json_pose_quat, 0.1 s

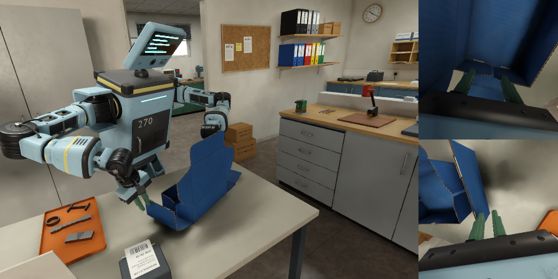R 397 -352 110, 1 28 -96, -3 -96 -28, 17. L 472 3 88, 3 0 -100, -100 1 -3, 58. Base. Camera 989 -764 607, -53 77 -35, 83 55 -5
{"right": {"position": [0.397, -0.352, 0.110], "rotation": [0.139, -0.990, 0.016, -0.004], "gripper": 0.017}, "left": {"position": [0.472, 0.003, 0.088], "rotation": [0.010, -0.703, 0.712, -0.011], "gripper": 0.058}, "base": [0.000, 0.000, 0.000]}

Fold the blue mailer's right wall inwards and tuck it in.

{"right": {"position": [0.400, -0.316, 0.130], "rotation": [0.119, -0.993, 0.017, -0.002], "gripper": 0.048}, "left": {"position": [0.468, 0.004, 0.075], "rotation": [0.003, -0.703, 0.711, -0.003], "gripper": 0.059}}
